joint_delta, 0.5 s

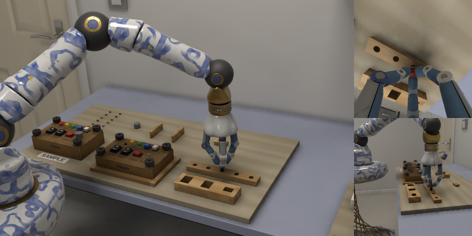R joints 19 57 -46 78 43 63 18, 448 -402 66, 0 0 -100, 1 -100 0, 9, tips 0 -13 146, 11 6 146, -10 6 146. Torso joints 535. Base. Camera -598 -894 766, 77 46 -44, 48 -87 -7

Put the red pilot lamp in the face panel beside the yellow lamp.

R401389473615452496510491t500508497i491494495m509495495 B500500500
